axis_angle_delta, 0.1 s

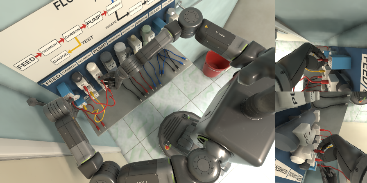R 565 169 302, 78 61 -16, -16 -5 -99, 6, tips 14 35 124, 25 56 125, 6 56 125, -10 43 56, -22 42 51. L 612 352 305, 53 -56 -63, 5 -73 69, 5, tips 13 -37 124, 25 -54 126, 8 -58 126, -10 -43 56, -22 -42 51. Base. Camera 151 279 972, 31 -23 -92, -79 -61 -11

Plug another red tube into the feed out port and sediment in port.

right position: 0.4 -0.2 0.2; rotation: -0.02 -0.78 -0.62 0.5; gripper: 0.0; thumb: 0.8 4.3 -2.7; index: -0.6 -2.5 -1.3; middle: -0.1 -2.1 -1.3; ring: 0.0 0.0 0.1; little: 0.1 0.0 0.0
left position: 0.4 -0.4 0.1; rotation: -0.22 -0.78 -0.59 0.5; gripper: 0.0; thumb: 1.0 -4.6 -3.0; index: -0.8 2.5 -1.3; middle: -0.4 2.5 -1.5; ring: 0.0 0.0 0.1; little: 0.1 0.1 0.1
base: 0.0 0.0 0.0
